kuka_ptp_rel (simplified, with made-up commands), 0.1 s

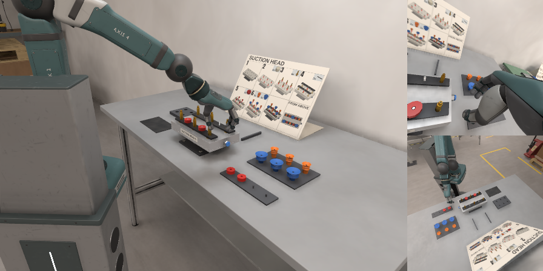R joints 73 -9 134 16 18, 207 -397 143, 20 -1 -98, 5 -100 2, 38, tips 15 20 124, 24 73 125, 7 73 125. Torso joints 529. Base. Camera -639 -385 511, 90 4 -43, 4 -100 -1

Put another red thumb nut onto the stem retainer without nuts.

PTP_REL {A1 1.90, A2 2.12, A3 -0.89, A4 -0.72, A5 -2.64}
